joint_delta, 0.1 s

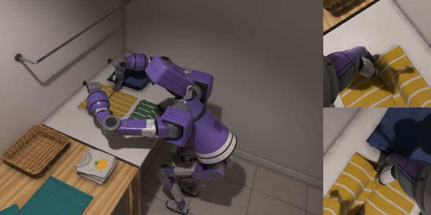R joints 123 29 -76 73 79 -89 132, 664 -98 865, 15 66 -73, 13 -75 -65, 0, tips 15 51 120, 23 56 126, 4 54 124, -13 49 122. L joints 123 32 -78 76 81 -88 132, 661 113 864, 16 -66 -73, -14 -75 65, 0, tips 16 -50 120, 20 -59 126, 4 -54 123, -13 -52 122. Torso joints 266. Base. Camera -191 1063 2032, 27 -67 -69, -90 -42 5

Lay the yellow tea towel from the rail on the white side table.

R497496496499505483508501t505522487i497477489m501492496r500500500 L498493496496507480507500t503478487i499524489m500506497r500499500 B500500500
